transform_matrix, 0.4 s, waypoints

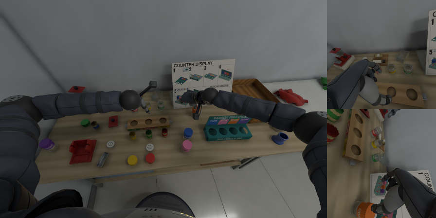R 642 -61 112, 40 -17 -90, 39 92 0, 47, tips 15 4 125, 15 89 125, 6 44 74, -10 40 66, -21 39 60. L 537 175 175, 22 -28 -93, -75 -67 2, 47, tips 15 -4 124, 15 -89 125, 6 -43 74, -10 -40 66, -22 -39 59. Base. Camera 127 13 656, 64 9 -76, 15 -99 0
right matrix: -0.827 0.391 0.404 0.642 0.352 0.920 -0.170 -0.061 -0.438 0.001 -0.899 0.112; gripper: 0.047; thumb: 0.015 0.004 0.125; index: 0.015 0.089 0.125; middle: 0.006 0.044 0.074; ring: -0.010 0.040 0.066; little: -0.021 0.039 0.060
left matrix: 0.627 -0.746 0.225 0.537 -0.693 -0.666 -0.277 0.175 0.356 0.018 -0.934 0.175; gripper: 0.047; thumb: 0.015 -0.004 0.124; index: 0.015 -0.089 0.125; middle: 0.006 -0.043 0.074; ring: -0.010 -0.040 0.066; little: -0.022 -0.039 0.059
base: 0.000 0.000 0.000

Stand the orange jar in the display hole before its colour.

right matrix: -0.827 0.392 0.404 0.658 0.354 0.920 -0.169 -0.118 -0.437 0.004 -0.899 0.082; gripper: 0.040; thumb: 0.015 0.009 0.125; index: 0.015 0.083 0.125; little: -0.021 0.039 0.059
left matrix: 0.629 -0.746 0.217 0.537 -0.692 -0.665 -0.280 0.174 0.353 0.026 -0.935 0.175; little: -0.021 -0.039 0.058
base: 0.000 0.000 0.001
